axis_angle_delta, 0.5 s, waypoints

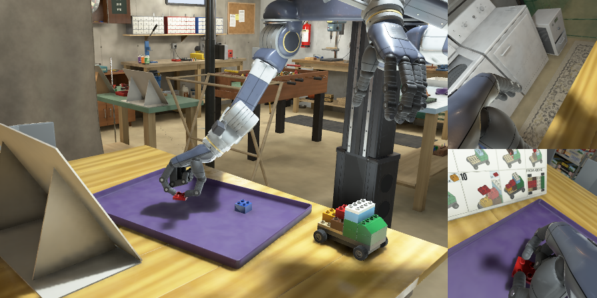R 544 -15 1027, 29 18 -94, 68 -73 7, 11, tips 18 29 106, 18 64 109, 7 45 63, -10 43 56, -22 42 51. L 406 402 1299, 15 -7 -99, -39 -92 1, 96, tips 15 12 123, 21 -106 124, 4 -106 125, -13 -107 122, -28 -104 102. Base. Camera 1008 854 1426, -54 -80 -27, -83 56 1

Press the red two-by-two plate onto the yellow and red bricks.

right position: -7.0 7.6 0.9; rotation: 0.01 0.00 1.00 15.8; gripper: 0.0; thumb: 0.0 0.4 -0.2; index: 0.0 -0.4 -0.2; middle: 0.0 -0.1 0.3; ring: 0.0 -0.1 0.3; little: 0.1 -0.1 0.2
left position: 0.0 0.1 0.0; rotation: 0.60 -0.63 -0.49 0.1
base: 0.0 0.0 0.0
